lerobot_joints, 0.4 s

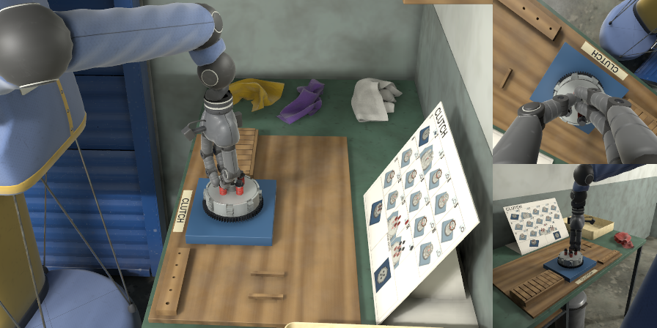R joints 123 33 -116 121 -70 19 43, 644 -126 930, 0 0 -100, -68 74 0, 0, tips 0 -9 176, 15 8 177, -15 11 178. Torso joints 553. Base. Camera 1049 -1318 1805, -23 80 -56, 96 26 -3
{"j1.pos": 122.6, "j2.pos": 33.0, "j3.pos": -115.5, "j4.pos": 121.1, "j5.pos": -70.4, "j6.pos": 19.1, "j7.pos": 42.9, "grip.pos": 0, "thumb_x.pos": 0.0, "thumb_y.pos": -8.9, "thumb_z.pos": 175.9, "index_x.pos": 15.2, "index_y.pos": 7.8, "index_z.pos": 176.8, "middle_x.pos": -15.2, "middle_y.pos": 11.2, "middle_z.pos": 178.3, "t1.pos": 553.3, "forward.pos": 0.0, "left.pos": 0.0, "turn_left.pos": 0.0}

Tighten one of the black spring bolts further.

{"j1.pos": 120.9, "j2.pos": 33.9, "j3.pos": -113.1, "j4.pos": 121.6, "j5.pos": -72.5, "j6.pos": 18.4, "j7.pos": 88.4, "grip.pos": 0, "thumb_x.pos": 0.0, "thumb_y.pos": 1.8, "thumb_z.pos": 171.2, "index_x.pos": 15.2, "index_y.pos": 2.4, "index_z.pos": 174.4, "middle_x.pos": -15.2, "middle_y.pos": 0.1, "middle_z.pos": 173.3, "t1.pos": 553.3, "forward.pos": 0.0, "left.pos": 0.0, "turn_left.pos": 0.0}
